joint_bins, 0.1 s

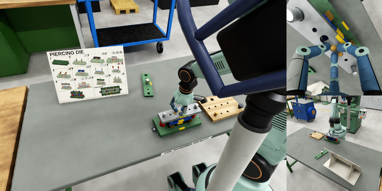R joints -19 -4 130 -8 46 -84, 291 93 117, 0 -4 -100, -31 95 -3, 17, tips 0 -18 145, 13 8 145, -14 8 145. Torso joints 175. Base. Camera -116 460 759, 64 -25 -73, -34 -94 3

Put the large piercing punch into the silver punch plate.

128 128 128 128 128 128 40 128 127 128 129 128 128 128 129 128 128 128 128 128
